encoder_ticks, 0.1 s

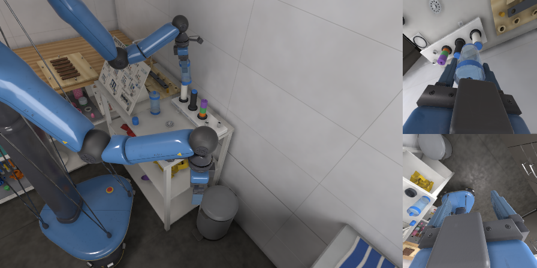R joints 9 30 85 0 -115 -9, 591 -300 266, 0 0 -100, 0 -100 0, 94. L joints 23 24 97 0 -112 158, 547 408 278, 15 6 -99, -1 100 6, 58. Torso joints 841. Base. Camera 523 -698 931, 10 69 -72, 99 -4 11
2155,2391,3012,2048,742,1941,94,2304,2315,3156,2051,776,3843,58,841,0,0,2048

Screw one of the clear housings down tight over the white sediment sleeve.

2155,2391,3010,2048,742,1941,94,2332,2362,3080,2047,771,3887,45,841,0,0,2048
